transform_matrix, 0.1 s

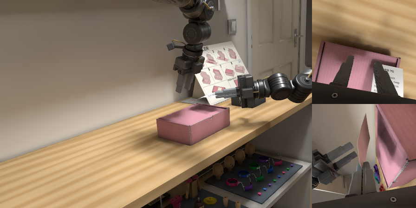R 517 -70 128, 77 63 -7, -5 -4 -100, 0. L 616 6 161, 38 0 -93, 2 -100 0, 39. Base. Camera -101 793 384, 72 -65 -25, -68 -72 -9
right matrix: 0.633 -0.055 0.772 0.517 -0.774 -0.042 0.632 -0.070 -0.002 -0.998 -0.069 0.128; gripper: 0.000
left matrix: 0.926 0.023 0.376 0.616 0.023 -1.000 0.004 0.006 0.376 0.005 -0.927 0.161; gripper: 0.039
base: 0.000 0.000 0.000

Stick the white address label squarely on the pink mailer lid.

right matrix: 0.632 -0.056 0.773 0.521 -0.775 -0.043 0.631 -0.030 -0.002 -0.998 -0.070 0.117
left matrix: 0.926 0.023 0.376 0.616 0.023 -1.000 0.004 0.006 0.376 0.005 -0.927 0.160
